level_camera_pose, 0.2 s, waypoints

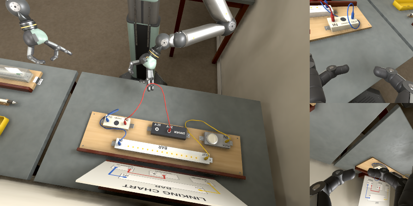R -463 659 540, 24 84 -49, 82 10 57, 22, tips 0 -21 129, 23 103 129, 0 19 131, -23 103 129. L -55 749 529, -57 65 -50, -75 -17 64, 46, tips 0 33 129, 23 -101 131, 0 -31 131, -23 -103 129. Base. Camera 1722, 6 89 46, 100 -6 0
R384665385524584451582510557022t500500500i500500500m500500500r500500500 L486687382443565450425483564046t500500500i500500500m500500500r500500500 B500500500

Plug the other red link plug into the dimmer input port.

R384665385524584451582510557023 L484688389437565457429475566046t500500499i500498498
